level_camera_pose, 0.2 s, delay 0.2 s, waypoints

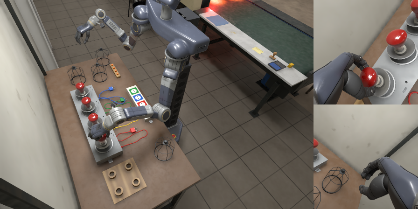R -487 839 1221, -27 94 -21, -75 -34 -57, 20, tips 15 29 124, 24 65 126, 7 64 125, -10 40 66, -21 39 59. L -250 965 531, 1 100 -1, 100 -1 9, 51, tips 16 -13 124, 24 -78 125, 6 -79 125, -10 -43 56, -22 -42 51. Base. Camera 1117, 5 78 62, 100 -6 0
R378710555473594479425466443020t500500500i500500500m500500500r500500500l500500500 L437741383501600499600499509051t500500500i500500500m500500500r500500500l500500500 B500500500

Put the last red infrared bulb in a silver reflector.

R378710555472594479425465444021t500499500r500500499 L438741383500600500574500433037t501483498i499508499m500510498r500501500l501500500
